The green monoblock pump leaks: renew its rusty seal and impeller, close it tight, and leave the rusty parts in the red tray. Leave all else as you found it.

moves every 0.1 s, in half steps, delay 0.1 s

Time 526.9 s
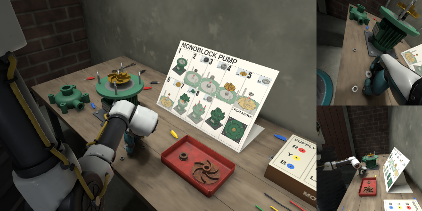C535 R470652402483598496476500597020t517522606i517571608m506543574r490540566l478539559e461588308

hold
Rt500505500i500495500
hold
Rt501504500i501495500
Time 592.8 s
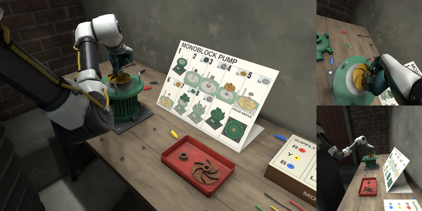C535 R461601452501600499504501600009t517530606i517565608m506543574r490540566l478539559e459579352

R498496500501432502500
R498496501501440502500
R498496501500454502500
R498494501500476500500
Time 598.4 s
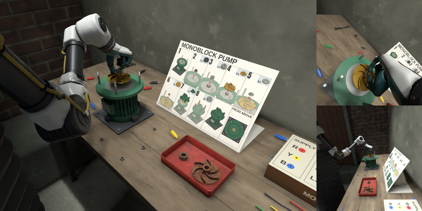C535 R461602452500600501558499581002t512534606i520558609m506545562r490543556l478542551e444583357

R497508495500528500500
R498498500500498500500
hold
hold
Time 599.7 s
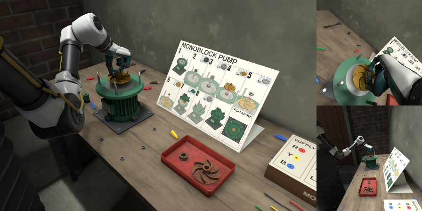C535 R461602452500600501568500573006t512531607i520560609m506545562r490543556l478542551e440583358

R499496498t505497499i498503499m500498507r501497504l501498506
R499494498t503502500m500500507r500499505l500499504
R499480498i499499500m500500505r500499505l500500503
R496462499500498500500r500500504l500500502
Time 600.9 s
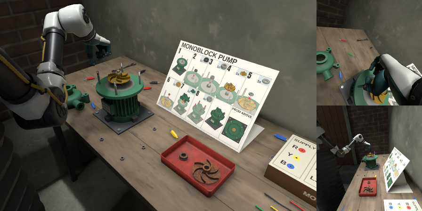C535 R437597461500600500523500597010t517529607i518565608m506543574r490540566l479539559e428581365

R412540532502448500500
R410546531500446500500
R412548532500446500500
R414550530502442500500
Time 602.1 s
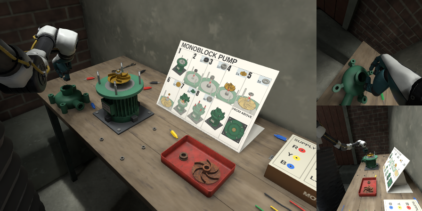C535 R395622476501600500431500572010t517529607i518565608m506543574r490540566l479539560e414568382

hold
Rt501499503i499503505m500500503
Rt501490512i499513514m499501516
Rt501478517i500529517m498518539
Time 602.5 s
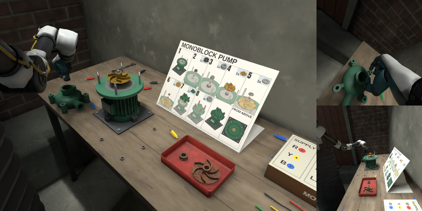C535 R395622476500600500431500572012t517528609i517567611m506543576r490540566l479539560e414568382

Rt498467513i503531511m499551546
Rt498472505i505521502m501555532
Rt498483499i506511498m502543510
Rt499492498m501520500
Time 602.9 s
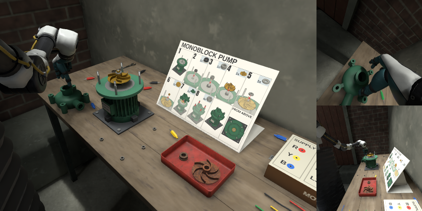C535 R395622476500600500431500572088t516493625i520600626m505593626r490540566l479539560e414568382

hold
Rm500503500
hold
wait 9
R499502498t500502501i501500500m500497500
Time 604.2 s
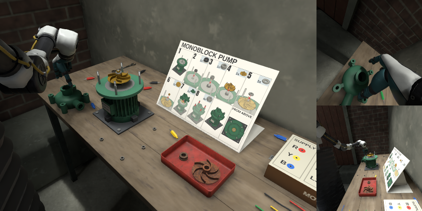C535 R395622476500600500431500572096t515488623i523603625m506606625r490540566l479539560e414568382

R499508498500498500500t500505501i500498500m500495500
R499510498i500498500m500495500
R498508500500498500500t500509502m500499500
R499508498t500503500i501502499m500496500
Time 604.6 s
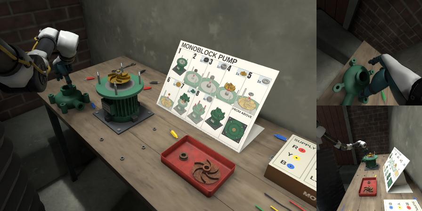C535 R395624476500600500430500572091t515493624i523598627m506602625r490540566l479539560e414568382

R499508498500498500500t500504500i501502499m500495500
R499510496500498500500i500503498
R499508498502498500500t500504500i500497498m500495500
R499510498502498500500t500504501i500503499m500498500
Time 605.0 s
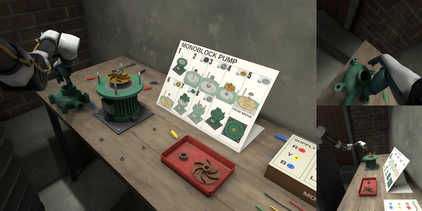C535 R395627476500600500429500571083t515498624i523595627m506597625r490540566l479539560e414567383

R499510498500498500500t500513501i500501500m500494500r500500498l500501498
R499512498500498500500t500503500i500500499r499500500l500501500
R499514498500498500500t500497499i500496499m500499500r500500501
R499520498t500508500i500496500m500494500r500500499l501500500
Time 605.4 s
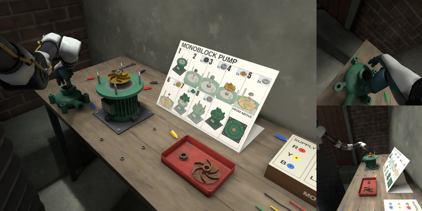C535 R395630476500600500428500569072t515506625i523594627m506591625r490540565l478539559e415566383

R499520498t500499499i500500499m500499500r501500500l501500500
R499514498i500498499
Ri500499499r500500501
Rt500498500i500498500
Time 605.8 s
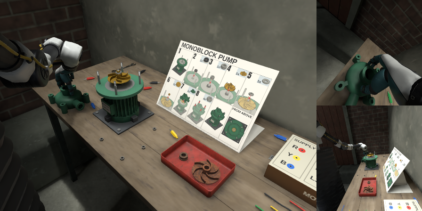C535 R395634476500600500428500569071t515505624i523592625m506590625r491540566l479539559e415565384

Rt500506500i500495500m500495500
hold
Ri500495500m500495500
Rt500505500i500495500m500495500
Rt500505500i500495500m500495500
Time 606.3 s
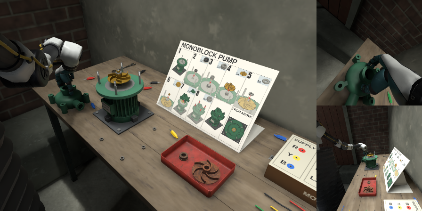C535 R395634476500600500428500569061t515509624i523586625m506585625r490540566l479540559e415565385

Ri500495500m500495500
Rt500504500i500495500m501495500
Rt500504500i500495500m501495500
Rt500499500i500495500m500495500
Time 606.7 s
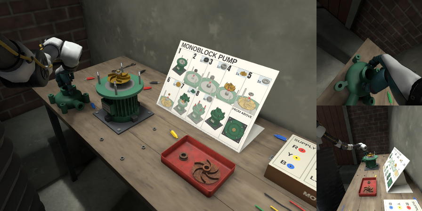C535 R395634476500600500428500569050t515514624i523580625m506579625r490540566l479540559e415565385

R499496498i500495500m500495500
Ri500495500m500495500
Ri500495500m500495500
Rt500506500i500498500m500498499
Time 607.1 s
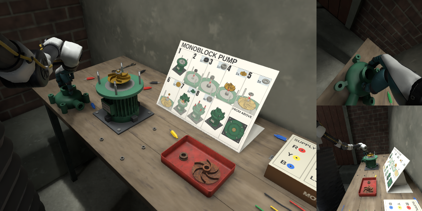C535 R395634476500600500428500569045t515513624i523574625m506573625r490540566l479540559e415565384

Rt501519497i500493498m500492497r500500498l500500498
Rt502530494i499487497m499487495r500500497
Rt502532492i498484496m499484494r500500497l500500497
Rt503532492i498482496m499482494r500500497
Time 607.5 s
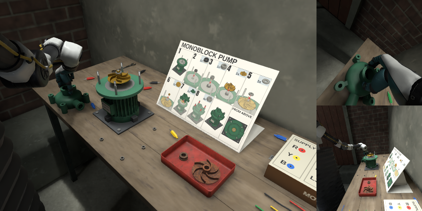C535 R395634476500600500428500569040t515517624i524572625m506572625r490540564l479540558e415565384

Rr500500497l501501498
Rr500500497l501501498
Rt504532491r500500497l500501498
hold
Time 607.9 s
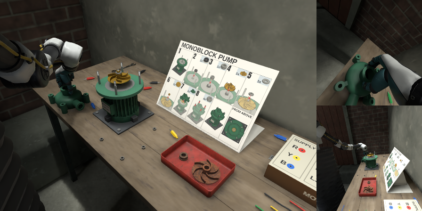C535 R395634476499600500428499569039t514517624i524571625m506571625r490540561l479540555e415565384

Rr500501497l500500498
hold
Rl500501498
R497492497
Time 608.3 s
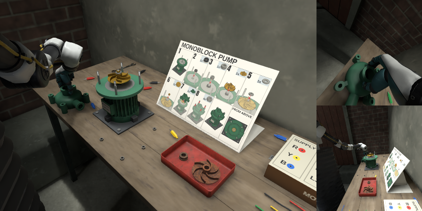C535 R395634476499600500428499569039t514518624i524572625m506571625r491541557l479541552e415566384

Rr499501499l500501499
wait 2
R497484497r500502499
R497474497
R498456500
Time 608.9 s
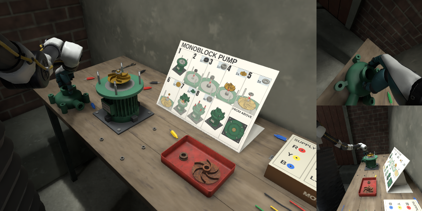C535 R395634476499600500428500569039t514517624i524572625m506571625r490542556l478542551e415566384

R500438502
R498426500
R499414496
R509406490500504500500
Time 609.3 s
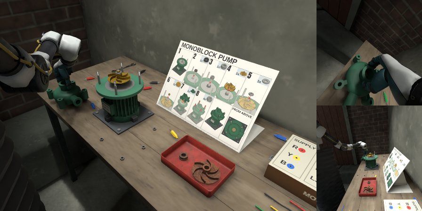C535 R395626476500600500428500569039t516517624i524572626m506571625r490543556l478542551e414568382

R518402484500506500500
R527402476500508500500
R531400475500508500500
R537402474500508498500
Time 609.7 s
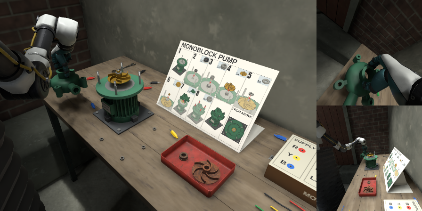C535 R399609473499600500431499572039t516518624i524572626m506571626r490543556l478542551e416571378

R542406473499506498500
R544412472498504500500
R550414473500504500500
R557418471
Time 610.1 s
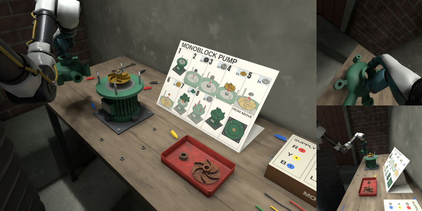C535 R408592467500600500434500575039t516518624i524572626m506571626r490543556l478542551e421573377

R563424468
R570434468t500532491i498481495
R574442469
R580452470498498500500
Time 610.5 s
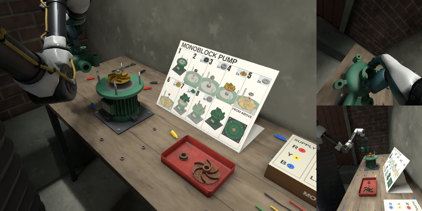C535 R421579461500600501435499576039t516518624i524572626m506571626r490543556l478542551e435572377

R583460471498496500500
R585472474500496500500
R587482474500496500500
R586492476500496500500
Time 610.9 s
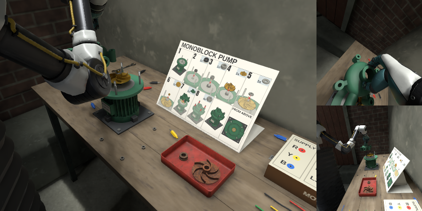C535 R439573456500600500433500575039t515518624i524572626m506571626r490543556l478542551e458568373

R586498478500496500500
R570500482
R553500486
R527494492
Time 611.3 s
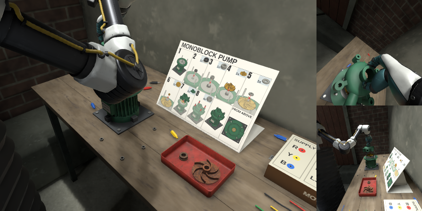C535 R457575452500600500431500573039t514518624i524572626m506571626r490543556l478542551e478560364

R507490496499498498500
hold
Rt504532491m500483494
hold
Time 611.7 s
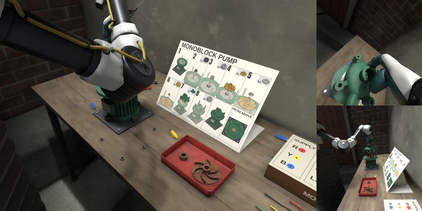C535 R461576452500600500431500572039t514518624i524572626m506571626r490543556l478542551e481558362

hold
R500488494
hold
hold
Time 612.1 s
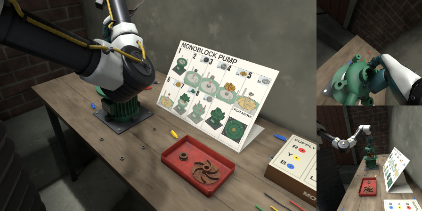C535 R461576451500600500431500572039t515518624i524572626m506571626r490543556l478542551e481558362

hold
hold
hold
hold
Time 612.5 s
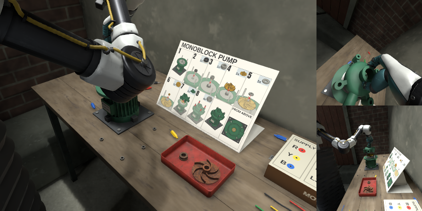C535 R461576451500600500431500572039t516518624i524572626m506571626r490543556l478542551e481558362

hold
hold
R497494497
R498502500502498499500
R498508500504496499500
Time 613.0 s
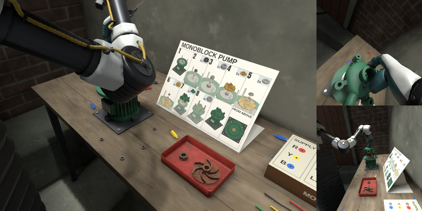C535 R461577451500600500431500572039t515518624i524572626m506571626r490543556l478542551e481558362

R498506500504496499500
R497504497
R497502497
R497502497
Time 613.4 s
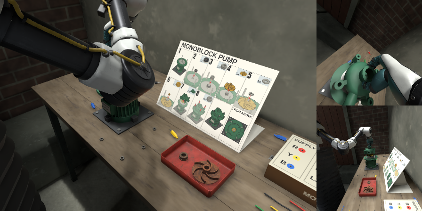C535 R461581452501600503429499571039t516518624i524572626m506571626r490543556l478542551e481560360

R497502495
R497496495
hold
R499486498
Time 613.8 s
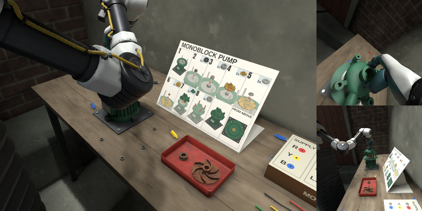C535 R461584452501600503429499571039t516518624i524572626m506571626r490543556l478542551e480561359

hold
R497488497500500500500
R497500497
R497512495
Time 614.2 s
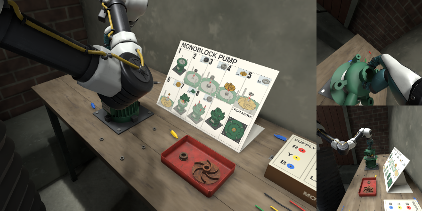C535 R461584452500600503429498570039t516518624i524572626m506571626r490543556l478542551e480561360

R499520496
R499520498
R497522497
R497518497
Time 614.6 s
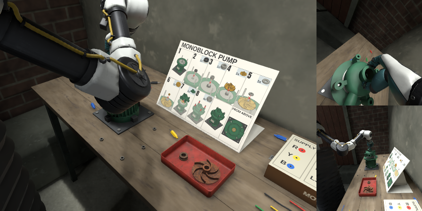C535 R461590452500600503429498570039t516518624i524572626m506571626r490543556l478542551e478563358

R497512495
R497506497
R497502497
R499500498
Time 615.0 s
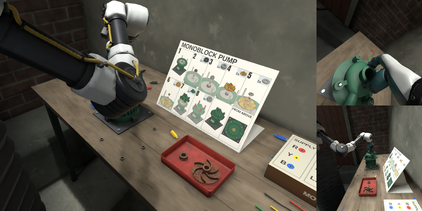C535 R461596452500600503429498570039t516518624i524572626m506571626r490543556l478542551e476566357

R499498496
hold
hold
R499488498500500500500
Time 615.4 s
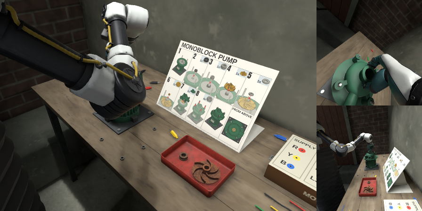C535 R461596452500600504429497570038t515518624i524572626m506571626r490543556l478542551e476566357

hold
hold
hold
R497486497
hold
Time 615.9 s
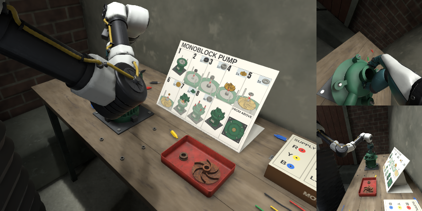C535 R461596452500600504429497570039t515518624i524572626m506571626r490543556l478542551e477566357

hold
R497486497500500500500
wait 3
Ri497481494m500484494
R497496497t502526494i497485496m500487495
